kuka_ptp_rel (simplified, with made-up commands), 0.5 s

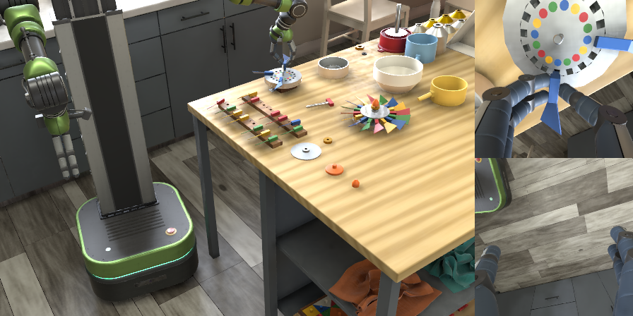R joints -4 55 20 3 -115 4, 659 -172 1046, 0 0 -100, 100 0 0, 126, tips 0 -75 146, 12 74 147, -12 74 147. L joints 89 29 41 -17 -99 -30, 69 708 885, 6 10 -99, -54 -83 -11, 7, tips 0 13 145, 12 -12 146, -12 -12 146. Torso joints 837. Base. Camera 1911 -129 1810, -78 26 -56, 35 93 -6

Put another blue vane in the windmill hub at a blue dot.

R: PTP_REL {A1 0.02, A2 -0.04, A3 0.08, A4 0.00, A5 -0.04, A6 -0.02}
L: PTP_REL {A1 0.07, A2 0.47, A3 -1.66, A4 0.02, A5 1.17, A6 0.29}
L: GRIP(0.0)
